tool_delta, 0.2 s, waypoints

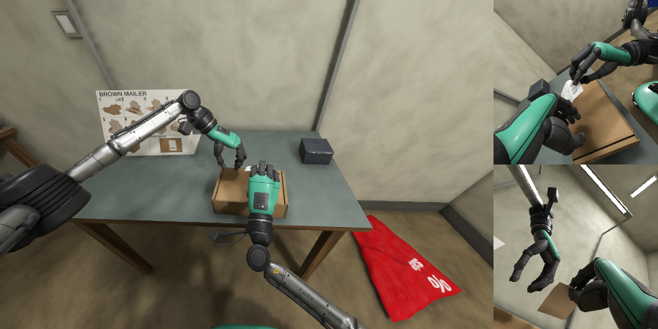R 30 331 352, 9 24 97, 4 -97 24, 0, tips 16 42 123, 22 52 125, 4 55 124, -13 50 121, -27 51 109. L -57 358 404, -2 100 -8, -100 -2 0, 25, tips 15 -27 124, 21 -67 125, 4 -67 125, -12 -67 121, -27 -69 110. Base. Camera 1300, 0 66 75, 100 1 0

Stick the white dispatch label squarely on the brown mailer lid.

R500495501500502504500t502510496i499490496m500496498r500500500 L500500500500500500501t500500500i500500500m500500500r500500500l500500500
